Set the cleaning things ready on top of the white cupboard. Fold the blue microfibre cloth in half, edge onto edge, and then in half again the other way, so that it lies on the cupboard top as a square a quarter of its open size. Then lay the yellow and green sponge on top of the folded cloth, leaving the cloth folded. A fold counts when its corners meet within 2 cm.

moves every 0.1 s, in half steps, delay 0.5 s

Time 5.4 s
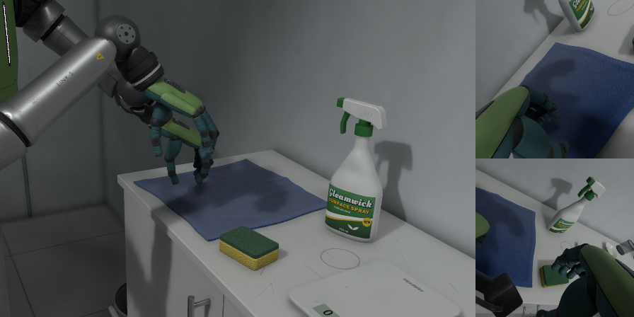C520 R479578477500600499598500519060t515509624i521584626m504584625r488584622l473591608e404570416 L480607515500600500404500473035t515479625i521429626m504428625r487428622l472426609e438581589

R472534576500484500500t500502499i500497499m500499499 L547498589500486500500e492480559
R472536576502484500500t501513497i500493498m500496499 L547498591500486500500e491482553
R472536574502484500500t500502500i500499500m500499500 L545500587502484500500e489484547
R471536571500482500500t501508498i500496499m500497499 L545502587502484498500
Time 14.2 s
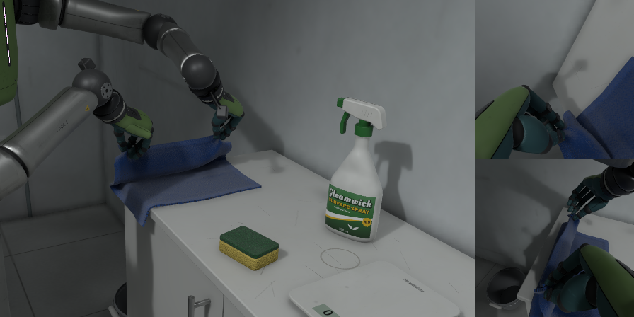C520 R446600530472585546586501551000t515538625i522553626m504552626r487547621l473549610e395587426 L498601558472584546414499449000t515462625i520447626m504447626r487453622l472451609e455543600

R524520458 L529520457
R519512468 L521514468
R514508477 L514510477
R507504487 L507504489
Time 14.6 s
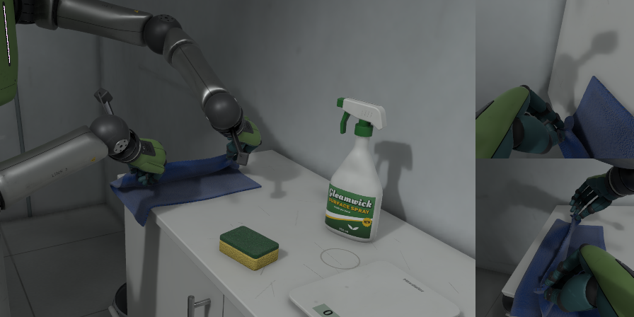C520 R453607520465571560586500551000t515538625i522553626m504552626r487547621l473549610e388587420 L506608546464571561414499449000t515462625i520447626m504447626r487453622l472451609e458541571

hold
L502500500
hold
L500500500
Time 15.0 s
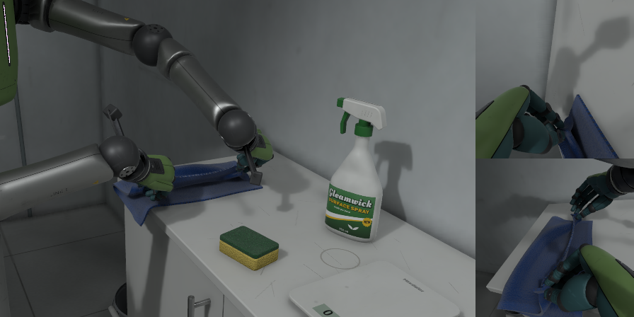C520 R457611513464570562586500551000t515538625i522553626m504552626r487547621l473549610e387586419 L511611539463570562414499449000t515462625i520447626m504447626r487453622l472451609e455545556

hold
hold
hold
hold
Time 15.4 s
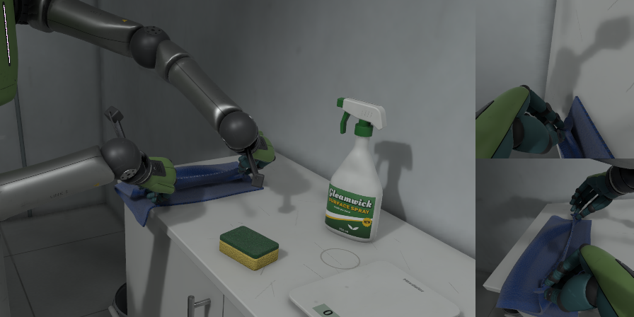C520 R458611512464570562586500551000t515538625i522553626m504552626r487547621l473549610e387586418 L511612538463570561414500449000t515462625i520447626m504447626r487453622l472451609e454545555

hold
Le498510500
Le496522504
Le491532505
Le489544507
Le485558509
Le479570508
Le481556504
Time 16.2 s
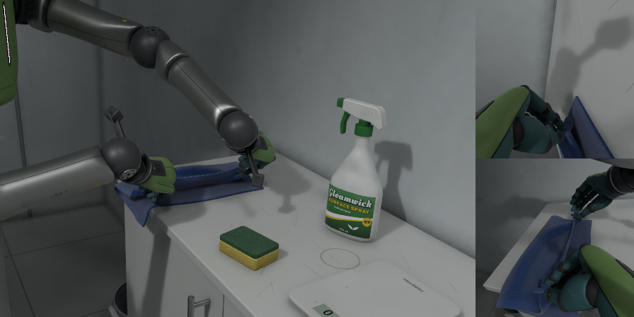C520 R458611512464570562586500551000t515538625i522553626m504552626r487547621l473549610e387586418 L511611538463570561414500449000t515462625i520447626m504447626r487453622l472451609e454546556

L500500502502500500500e482544498
Le477550494
Le481538492
Le485528492
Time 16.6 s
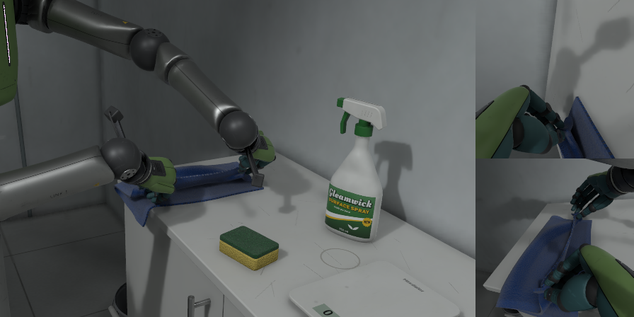C520 R458611512464570562586500551000t515538625i522553626m504552626r487547621l473549610e387586418 L511612537464570561414499450000t515462625i520447626m504447626r487453622l472451609e453552557

R498500500500498500500t501516495i499492497m500497499r500503501l499502500 L500502500t502485495i500509497m500501499r500496500l499497501
R496500498t500500498i499506500m500510500r500509501l497513502 L504500502500498500500t501503499i501492501m500487501r499485502l497484503
R494500495500498500500t500482499i499519500m500519500r499525502l498526501 L508498505t500523500i501475501m500473501r498469501l499473502
R493498493t500476499i499522499m500522499r500528501l500527499 L510498503t500531500i500468499m500472500r499470500l501467499
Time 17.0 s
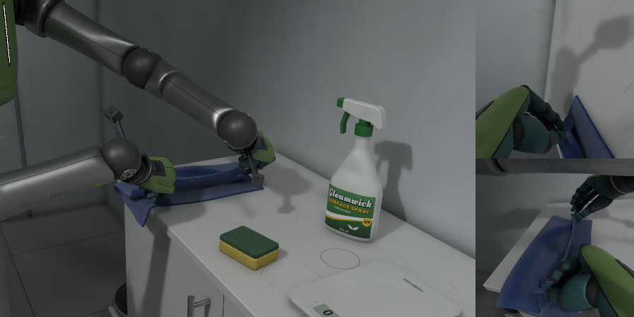C520 R458611512464570562586500551000t515538625i522553626m504552626r487547621l473549610e387586418 L512611538463570562414500449000t515462625i520447626m504447626r487453622l472451609e449560556

R493496493498500498500t500478500i500519499r501519499l502517498 L510498503t500526499r501481499
R493496493496500498500t500489500i500510499m500511500r501509498l502509498 L508498503498500498500t500513499m500490499r502489498l502487497e506490503
R495496493r500505499 L508496501496500498500r501493499e507488509
R495496491496500498500t500499500m500503500r500503500 L510494501496500498500t500501500e507488507
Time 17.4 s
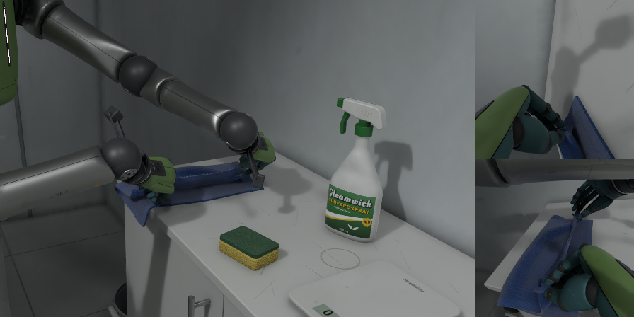C520 R457611512463570561586500551001t515539625i522555627m504554626r487550622l471553610e387586418 L512612539463570562414500449002t515462625i521446626m504444626r487448622l471446611e448562555

R495494491496500498500l500501500 L512494501496500498500
R495494491494500497500 L510496501494500497500
R495488487494500495500 L510488499493502493500
R494476481492500495500 L513476495491504489500
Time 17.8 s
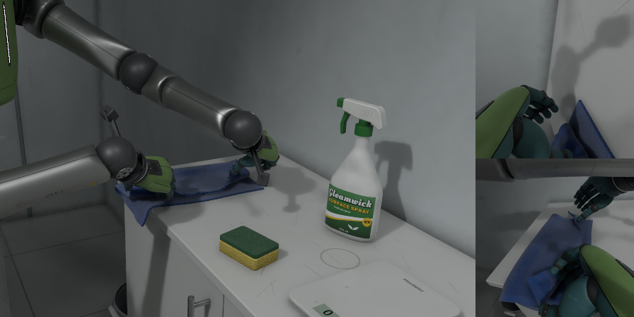C520 R455610510464571560586500552049t515514624i521579626m504578625r488577622l472580609e385585416 L514611539463570561414500448063t515492624i521414626m504415626r487417622l472413610e449559554

R491462469489500493500 L509464489487506485500
R485452450485500490500 L502454484486506478500
R482452444483500490500 L492456483486508475500
R483464448485504492500 L481468486491510471500
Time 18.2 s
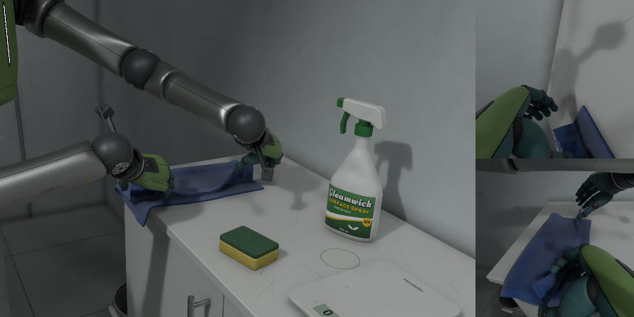C520 R455609508465573558586500552050t515514624i521579625m504579625r488580622l472582609e385584415 L516610539464573559414500448064t515493624i521414626m504414626r487413622l472412609e450558555

R487474454486508495500 L477480492497510470500
R488482459488508497500 L475486491501510468500e496516540
R488486459488508495500 L473490491501510466500
R487486454488510495500 L471492493501510466500e483532528
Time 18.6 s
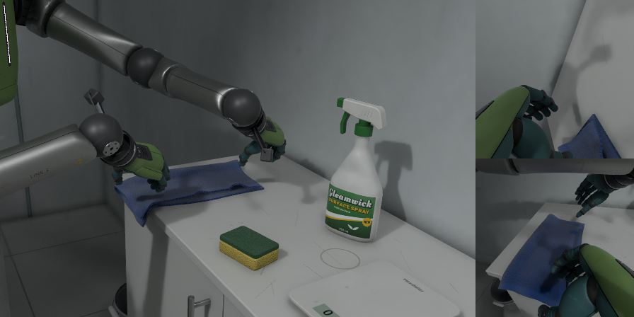C520 R452601499470581550586499551050t515514624i521579625m504579625r488580622l472582609e382577406 L518602536479583552412507452064t515493624i521414626m504414626r487413622l472412609e452559566

R485486450488510495500 L465494490501510466500e462564516
R483488448488510495500 L463494492501510466500e455574511
R483488448488510495500 L459494492503510466500e460556514
R485488448486510495500 L457496492503510466500e466542517
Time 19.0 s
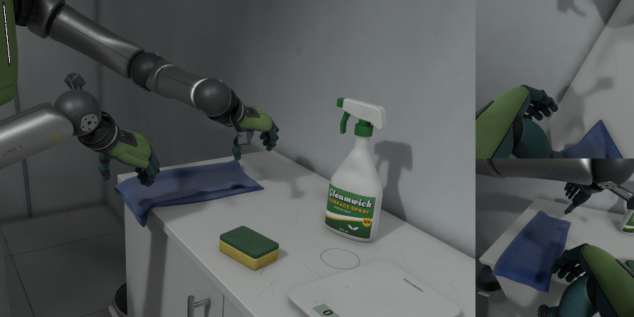C520 R449596489476587543588501547050t515514624i521579625m504579625r488580622l472582609e377571399 L514597534504586551413528459064t515493624i521414626m504414626r487413622l472412609e451564576

R487488448488510497500 L457498490503510466500e468538515
R489488451488510497500 L455498491501510466500e470534515
R493488453488510495500 L451500489501510466500e469532513
R497488451486510495500 L445500486503508466500e465536507
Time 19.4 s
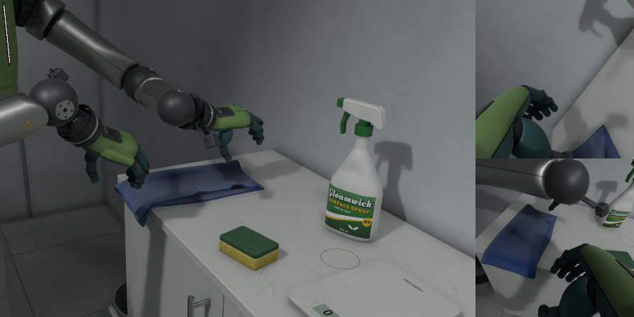C520 R447593479483591538591500540050t515514624i521579625m504579625r488580622l472582609e371566394 L508596532526582550419547465064t515493624i521414626m504413626r487413622l472412609e444574579

R503488448484508494500 L434502479503506470500e450546495
R510486441482504494500 L416506471503504474500e432560479
R514484439482504496500 L403508466504502478500e419564470
R520486444484504496500 L399510464504500480500e415558465
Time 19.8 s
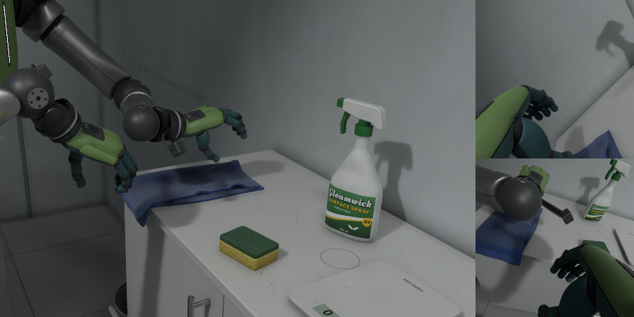C520 R444590466490595529595501532050t515514624i521579625m504579625r488580622l472582609e361557388 L498594530553570548434570473064t515493624i521414626m504413626r487413622l472412609e436585584

R523488450484502496500 L401512464504500480500e409552465
R521490454482502496500 L403514464504500480500e401548464
R519490456482504496500 L407520466504500482500e395542467
R519490450484506494500 L407530468504500484500e387534468
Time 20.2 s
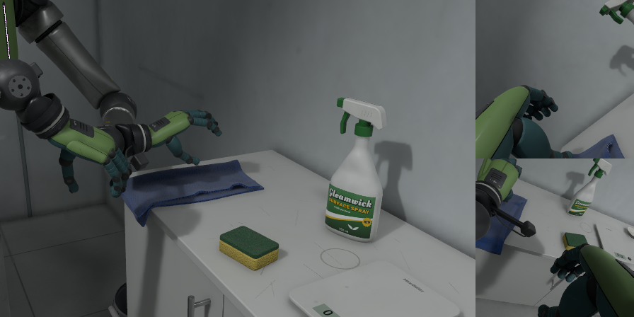C520 R445588454495598518596500527050t515514624i521579625m504579625r488580622l472582609e358550385 L482594525569555546449583477064t515493624i521414626m504413626r487413622l472412609e422596580

R515490449490506497500 L420538474503500488500e394524473
R507490454496506500500 L438544480
R502492464498506500500 L457544488
R499496474 L471538493e496500498
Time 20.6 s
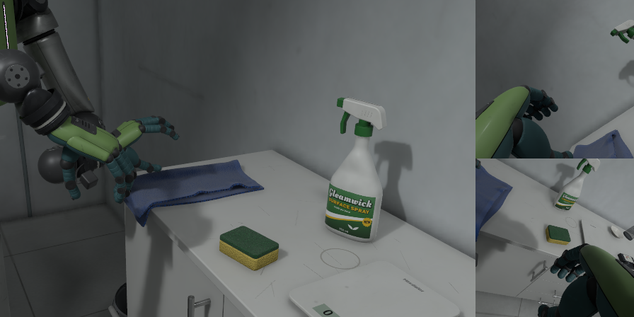C520 R450585443498600506597500525050t515514624i521579625m504579625r488580622l472582609e358548384 L461596517576544547461590479064t515493624i521414626m504413626r487413622l472412609e401607573

R497498486500502500500 L484526496e510498499
R499498492 L494512499500500500500e508498501
hold
R500500500
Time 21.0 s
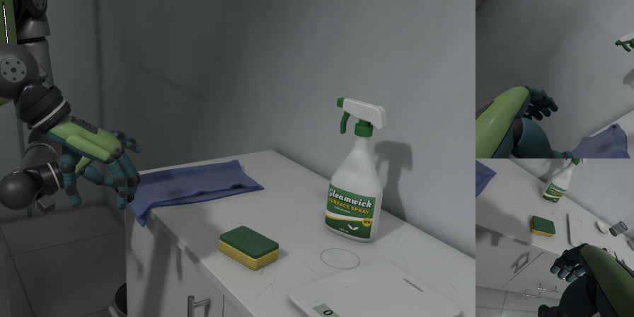C520 R453583432500600500598500520050t515514624i521579625m504579625r488580622l472582609e356545383 L445604512579538548468593481064t515493624i521414626m504413626r487413622l472412609e384610568

hold
L502510500
L502530498
L502550498
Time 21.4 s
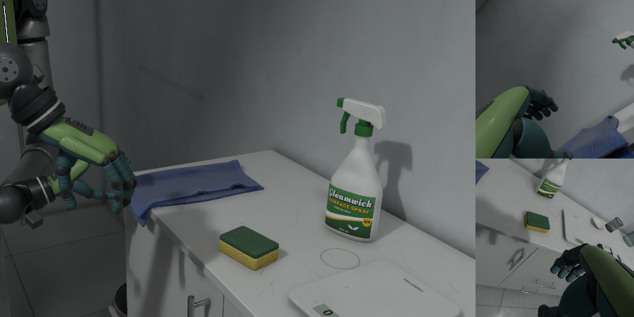C520 R452582429500600500598500519050t515514624i521579625m504579625r488580622l472582609e354544383 L442609511579537548468593481064t515493624i521414626m504413626r487413622l472412609e386610568

L502564500
L513560507
L532548517e515498508
L544528525e518500516
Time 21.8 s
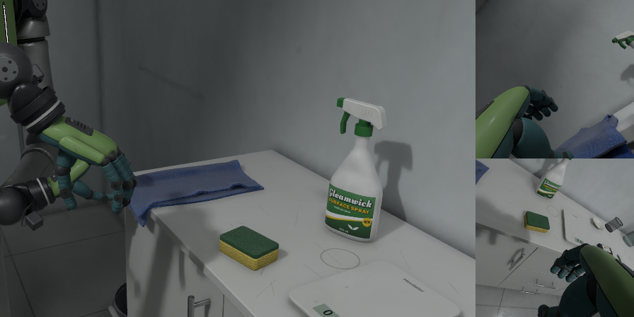C520 R452582429500600500598500519050t515514624i521579625m504579625r488580622l472582609e354544383 L442612511579537548468593481064t515493624i521414626m504413626r487413622l472412609e385610568

L544510525e504502519
L534500522e492502515
L526498517e493502511
L517498512e495502508
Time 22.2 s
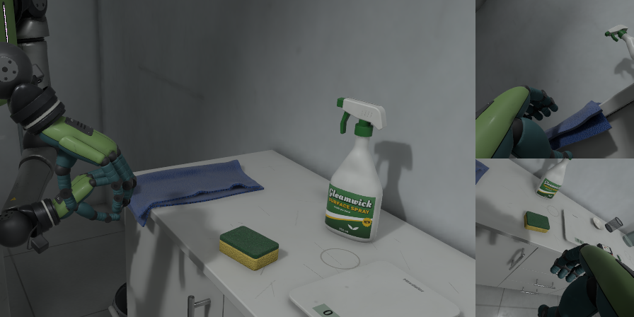C520 R452582429500600500598500519050t515514624i521579625m504579625r488580622l472582609e354544383 L446624513579537548468593481064t515493624i521414626m504413626r487413622l472412609e385610567

hold
L502500500
hold
L500500500
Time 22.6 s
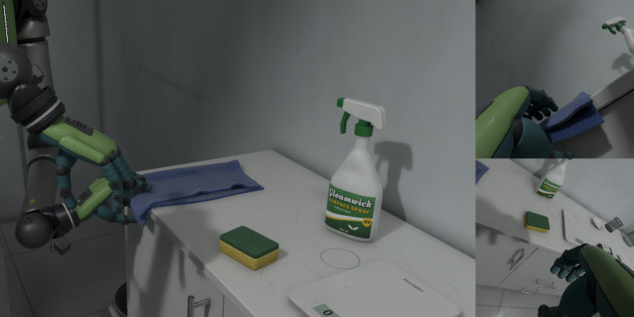C520 R452582429500600500598500519050t515514624i521579625m504579625r488580622l472582609e354544383 L454625518579538548468593481064t515493624i521414626m504413626r487413622l472412609e385610570

L498498500t500495500i500504500m500505500r500505500l500506500
L496498500e488502501
L496496500t500495500i500505500m500505500r500505500l500505500e484502498
L496494498t500496500i500505500m500506500r500505500l500505500
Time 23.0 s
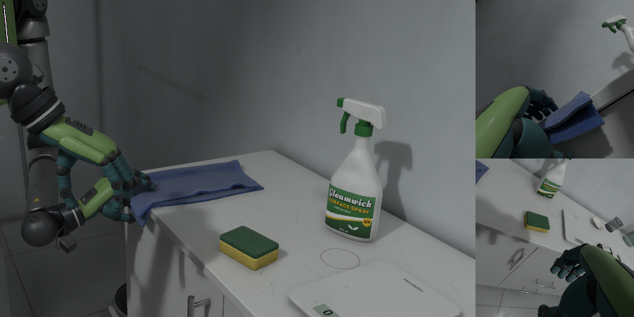C520 R452582429500600500598500519050t515514624i521579625m504579625r488580622l472582609e354544383 L455625518579538548468593481064t515493624i521414626m504413626r487413622l472412609e385610570

L494492495t500496500i500505500m500506500r500505500l500506500
L490492495t500496500i500505500m500506500r500505500l500505500
L489490493t500496500i500505500m500506500r500505500l500505500
L489490493t500496500i500505500m500506500r500505500l500505500
L490490495t500496500i500506500m500506500r500505500l500505500
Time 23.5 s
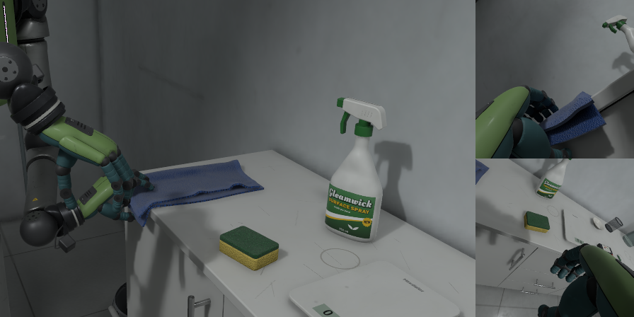C520 R452582429500600500598500519050t515514624i521579625m504579625r488580622l472582609e354544383 L454625518579538548468593481054t515488624i521419626m504419626r487419622l472418609e383611570

L494490497t500496500i500506500m500506500r500506500l500505500
L496490498t500495500i500506500m500506500r500506500l500505500
L496492498t500495500i500506500m500506500r500506500l501505500
L496492498t500495500i500506500m500506500r500506500l501505500
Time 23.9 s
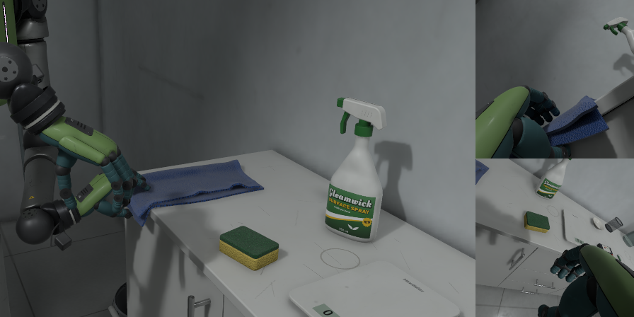C520 R452582429500600500598500519050t515514624i521579625m504579625r488580622l472582609e354544383 L452622517579538548468593481042t515483624i521425626m504427626r487425622l472425609e382611569

L498490498t500495500i500506500m500506500r500506500l500505500
L498490500t500495500i500506500m500506500r500506500l500505500
L500490500t500494500i500506500m500506500r500506500l500505500
L500492500t500494500i500506500m500507500r500506500l500505500
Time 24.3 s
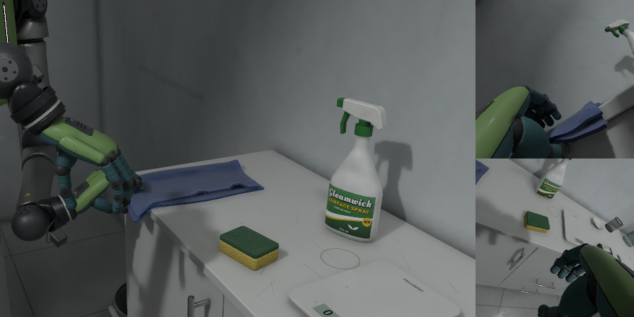C520 R452582429500600500598500519050t515514624i521579625m504579625r488580622l472582609e354544383 L451620516579538548468593481029t515478625i521432626m504435626r487433622l472432609e382611569

L500494500t500494500i500506500m500507500r500506500l500505500
Lt500494500i500507500m500507499r500506500l500505500
L500498500t500494500i500507499m500506499r500506500l500505500
L500498500t500493499i500508498r500506499l500505500
